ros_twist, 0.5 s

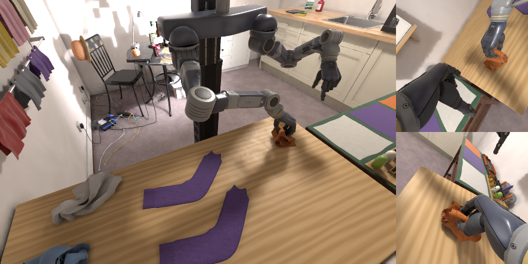R 408 130 841, 1 2 -100, 29 96 2, 12, tips 15 36 123, 21 62 125, 4 64 125, -13 60 121, -28 61 109. L 385 340 983, 0 0 -100, -85 52 0, 70, tips 15 12 123, 15 -103 125, 6 -43 74, -10 -40 66, -22 -39 60. Base. Camera 836 -507 1449, -67 31 -67, 44 90 -3

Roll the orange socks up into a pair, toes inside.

right_twist: {linear: {x: -0.005, y: -0.056, z: 0.033}, angular: {x: -0.57, y: 0.15, z: 0.09}}
right_gripper: {position: 0.000}
right_thumb: {thumb_x: 0.000, thumb_y: 0.000, thumb_z: 0.000}
right_index: {index_x: 0.000, index_y: 0.000, index_z: 0.000}
right_middle: {middle_x: 0.000, middle_y: -0.002, middle_z: 0.001}
right_ring: {ring_x: 0.000, ring_y: -0.002, ring_z: -0.001}
right_little: {little_x: 0.000, little_y: 0.000, little_z: 0.000}
left_twist: {linear: {x: 0.000, y: 0.000, z: 0.000}, angular: {x: 0.00, y: 0.00, z: 0.00}}
left_gripper: {position: 0.070}
left_thumb: {thumb_x: 0.000, thumb_y: 0.000, thumb_z: 0.000}
left_index: {index_x: 0.000, index_y: 0.000, index_z: 0.000}
left_middle: {middle_x: 0.000, middle_y: 0.000, middle_z: 0.000}
left_ring: {ring_x: 0.000, ring_y: 0.000, ring_z: 0.000}
left_little: {little_x: 0.000, little_y: 0.000, little_z: 0.000}
cmd_vel: {linear: {x: 0.000, y: 0.000}, angular: {z: 0.000}}
